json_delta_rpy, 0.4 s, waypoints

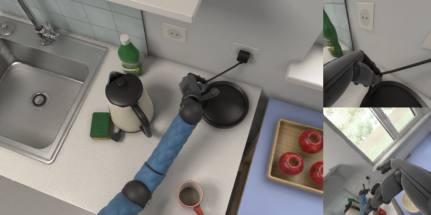R 439 -38 415, -11 98 -16, 99 11 -1, 96, tips 17 -13 122, 29 106 123, 6 107 125, -18 107 121. L 652 644 61, 65 13 -75, 19 -98 0, 0, tips 17 -40 124, 24 -49 124, 6 -45 63, -14 -42 57. Camera 348 194 1114, 12 38 -92, 91 -41 -5

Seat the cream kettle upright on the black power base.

{"right": {"position": {"x": -0.7, "y": 0.0, "z": 0.4}, "rotation": {"roll": 0.0, "pitch": -0.1, "yaw": 0.0}}, "left": {"position": {"x": -14.3, "y": 3.4, "z": -29.0}, "rotation": {"roll": -0.7, "pitch": 2.6, "yaw": 2.2}, "grip": 0.01, "thumb": {"thumb_x": 0.9, "thumb_y": -13.6, "thumb_z": -4.6}, "index": {"index_x": -0.7, "index_y": 11.3, "index_z": -4.9}, "middle": {"middle_x": 0.0, "middle_y": 0.2, "middle_z": 0.6}, "ring": {"ring_x": 0.1, "ring_y": 0.1, "ring_z": -0.6}}}
